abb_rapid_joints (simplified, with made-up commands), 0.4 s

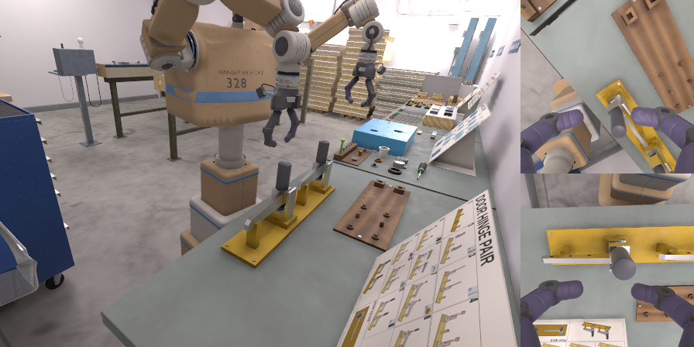R joints 126 11 -117 101 -65 30 81, 380 -139 1076, 0 -1 -100, -13 99 -1, 46, tips 0 -32 130, 0 31 130. L joints 142 36 -125 112 -74 36 -42, 355 291 1139, 0 0 -100, 93 -36 0, 46, tips 0 32 130, 0 -31 131. Torso joints 564. Base. Camera 829 -672 1311, -63 65 -42, 69 72 8
T_ROB_R: MoveAbsJ [125.7,11.5,-117.1,101.3,-64.7,29.5,80.9], v10, fine, tool0;
T_ROB_R: g_MoveTo 46.3;
T_ROB_R: Set_thumb [0.0,-31.7,130.1];
T_ROB_R: Set_index [0.0,31.2,130.1];
T_ROB_L: MoveAbsJ [141.6,35.9,-125.0,112.0,-73.8,36.2,-42.4], v10, fine, tool0;
T_ROB_L: g_MoveTo 46.2;
T_ROB_L: Set_thumb [0.0,31.6,129.8];
T_ROB_L: Set_index [0.0,-31.1,130.6];
Set_torso [564.2];
Set_base [0.0,0.0,0.0];

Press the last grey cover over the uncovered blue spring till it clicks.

T_ROB_R: MoveAbsJ [135.1,20.1,-119.5,105.7,-67.6,36.4,74.4], v200, fine, tool0;
T_ROB_R: g_MoveTo 46.8;
T_ROB_R: Set_thumb [0.0,-32.4,129.7];
T_ROB_R: Set_index [0.0,31.1,129.8];
T_ROB_L: MoveAbsJ [141.6,35.9,-125.0,111.9,-73.8,36.2,-42.5], v10, fine, tool0;
T_ROB_L: g_MoveTo 46.8;
T_ROB_L: Set_index [0.0,-31.9,130.7];
